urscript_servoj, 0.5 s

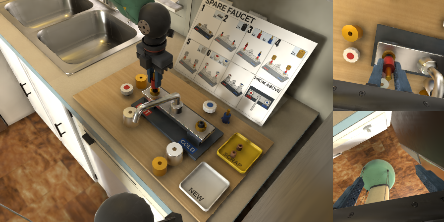R joints -7 27 -11 132 28 -115 29, 467 -276 981, 0 0 -100, 0 -100 0, 110. L joints 88 35 -114 101 -97 65 -100, 747 119 1038, 0 0 -100, 22 -98 0, 22. Torso joints 943. Base. Camera 451 -398 1575, 37 54 -75, 85 -53 3
servoj([-0.1299, 0.4780, -0.1965, 2.3036, 0.4828, -2.0091, 0.5029]) # right
rq_move(0) # right
servoj([1.5344, 0.6111, -1.9895, 1.7615, -1.6995, 1.1402, -1.7381]) # left
rq_move(203) # left
set_torso([0.943])
set_base([0.000, 0.000, 0.0000])

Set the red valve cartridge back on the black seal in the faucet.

servoj([1.5172, 0.6045, -1.9938, 1.7481, -1.7118, 1.1283, -1.7383]) # left
rq_move(226) # left
set_base([0.000, 0.000, 0.0003])
